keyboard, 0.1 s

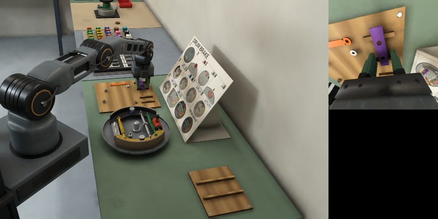R -53 784 1365, 0 100 0, 96 0 27, 36. Base. Camera 807, 4 56 83, 100 -7 0

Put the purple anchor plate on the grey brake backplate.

> x26
